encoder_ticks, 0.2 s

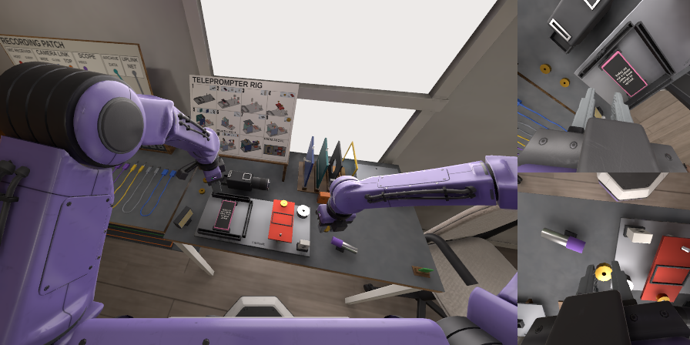R joints 128 47 28 129 -73 -59 -102, 376 -225 923, 1 -1 -100, -10 100 -1, 25. L joints 134 -12 5 96 19 -44 -47, 519 158 957, -1 1 -100, -91 -43 0, 29. Torso joints 822. Base. Head 0 52. Camera 126 0 1531, 62 0 -78, 0 -100 0
3509,2584,2365,3519,1216,1373,890,25,3573,1909,2101,3135,2266,1544,1509,29,822,0,0,2048,2048,2634

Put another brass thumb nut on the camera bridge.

3449,2461,2491,3504,1269,1363,771,15,3575,1910,2101,3136,2266,1542,1509,29,821,0,0,2048,2048,2634
